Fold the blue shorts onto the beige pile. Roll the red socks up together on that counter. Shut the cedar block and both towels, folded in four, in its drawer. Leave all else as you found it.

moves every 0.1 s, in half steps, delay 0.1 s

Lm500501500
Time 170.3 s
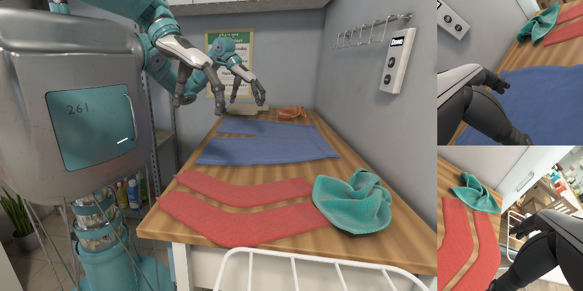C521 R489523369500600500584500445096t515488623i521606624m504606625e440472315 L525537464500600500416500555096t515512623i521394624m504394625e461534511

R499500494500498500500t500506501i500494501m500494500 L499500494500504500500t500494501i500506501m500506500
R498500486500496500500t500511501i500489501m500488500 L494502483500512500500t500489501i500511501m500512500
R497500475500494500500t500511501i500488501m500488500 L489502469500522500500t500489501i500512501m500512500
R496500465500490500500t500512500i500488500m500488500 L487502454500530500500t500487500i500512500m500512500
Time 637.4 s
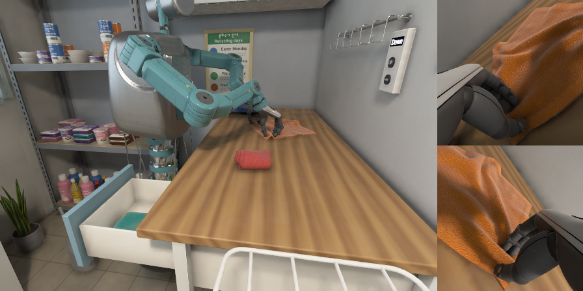C521 R556577487501600500598499521019t515528624i521561626m505562625e486536425 L549577539501600500400501493022t515474624i521437626m504436625e522504606

Rt500505500i500493499m500495500 Lt500495500i500506500m500504501
R500506498t500505500i500493499m500495500 Lt500495500i500506500m500504501
Rt500506500i500493500m500495500 Lt500495500i500507500m500505500
Rt500506500m500495500 Lt500495500i500507500m500506500
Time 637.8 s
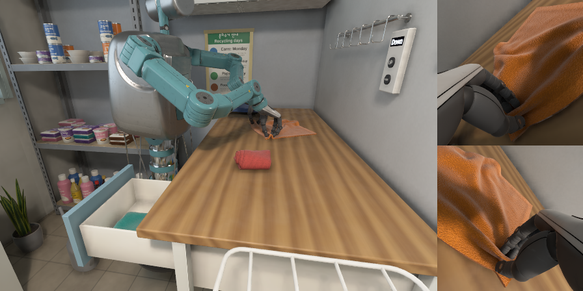C521 R556577487501600500598499521009t515531625i521555625m505557625e486536425 L549577539501600500400501493013t515469624i521442626m504440626e522504606

Rt500507500i500493499m500495500 Lt500495500i500508499m500506500
Rt500508499i500494498m500495500 Lt500494500i500508498m500505500
R500508500t500503499m500495500 Lt500493499i500507498m500506499
Ri500497499m500494499 Lt500495499i500504499m500502499
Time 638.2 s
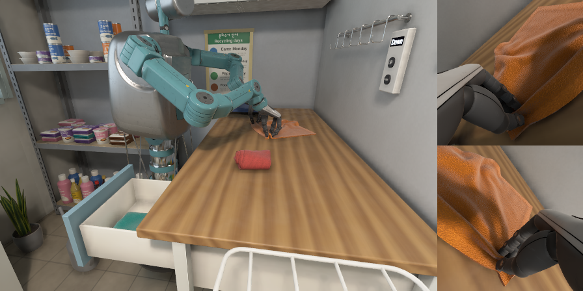C521 R556577487501600500598499521004t515533626i522551626m504552626e486536425 L549577539501600500400501493005t515467626i521448626m504446626e522504606

Rt501511497i499494498m500497498 Lt502482494i498512495m501506497
R498506498t502526491i498486494m500494496 Lt503469487i497521491m501510495
Rt504538484i497478489m500490494 L498506502t505461480i497526486m501513493
Rt505540480i496475487m501488493 Lt505462481
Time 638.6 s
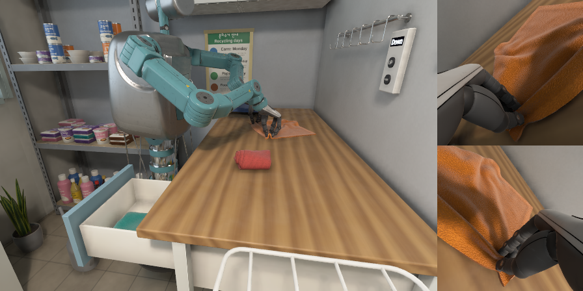C521 R556577487501600500598499521002t515534625i522551626m504551625e486536425 L549577539501600500400501493002t515466625i521450626m504449624e522504607

R500508500i496475487
Rt505539480 L500506500
R500506500
L500508500t505462481
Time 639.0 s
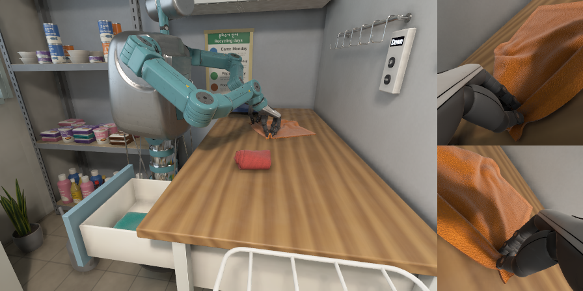C521 R556577487501600500598499521000t516535625i522551626m508551625e486536425 L549577539501600500400501493001t515465625i521449626m504449624e522504607

hold
L500506502
R500508500
L500506500
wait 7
R500506500
hold
hold
hold
R500508500
hold
hold
R500502500 L500502502500500502500m501511494
R502494500 L500494502
R504484500 L504484502
